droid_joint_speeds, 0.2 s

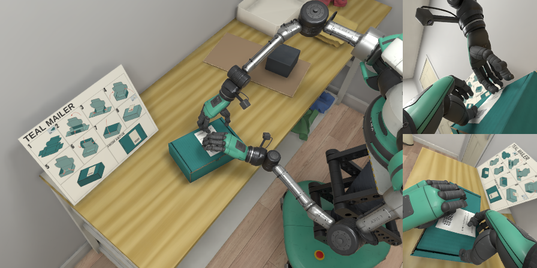R joints 109 34 -114 84 90 -46 33, 600 -97 94, -16 3 -99, 92 36 -14, 62, tips 15 11 124, 21 82 125, 3 95 126, -13 83 122, -28 85 109. L joints 36 19 -56 92 117 41 -90, 623 -16 93, 85 -15 -50, -49 13 -86, 24, tips 16 -31 123, 21 -70 126, 4 -70 125, -12 -71 122, -28 -73 109. Torso joints 234. Base. Camera 617 705 1149, 3 -59 -81, -100 -7 1

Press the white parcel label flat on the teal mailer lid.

[0.02, -0.03, 0.00, 0.04, -0.07, -0.02, 0.13, 0.39, 0.000, 0.000, 0.000, 0.000, 0.000, 0.000, 0.002, -0.020, -0.002, 0.000, 0.000, 0.000, 0.000, 0.000, 0.000, 0.00, -0.04, -0.01, -0.01, 0.00, 0.02, -0.03, 0.58, -0.002, 0.016, 0.000, 0.000, 0.000, 0.000, 0.000, 0.000, 0.000, 0.000, 0.000, 0.000, 0.000, 0.000, 0.000, -0.002, 0.000, 0.000, 0.00]
